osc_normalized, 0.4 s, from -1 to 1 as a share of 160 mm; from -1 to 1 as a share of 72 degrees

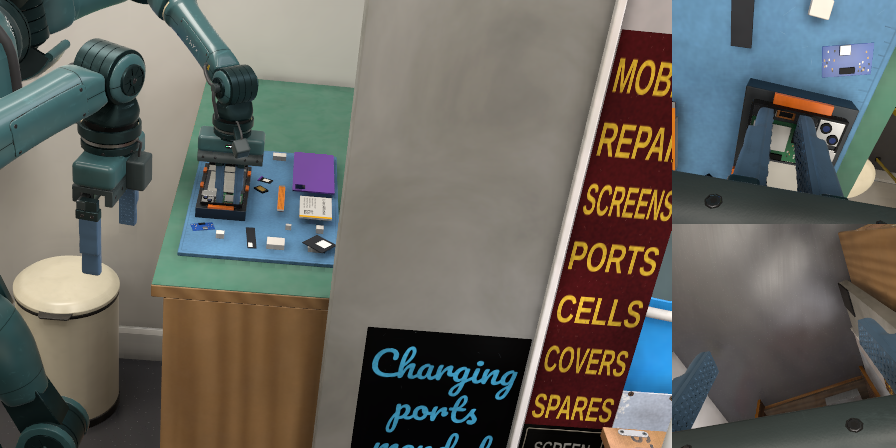R 362 -206 262, 0 0 -100, 0 100 0, 110. L 374 345 46, -1 0 -100, -98 -18 1, 18. Base. Camera 729 -1193 880, -9 87 -48, 98 16 10

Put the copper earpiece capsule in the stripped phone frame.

[0.000, 0.000, 0.000, 0.000, 0.000, 0.000, -1.00, 0.000, 0.000, 0.013, 0.000, 0.000, 0.000, 0.67, 0.000, 0.000, 0.000]
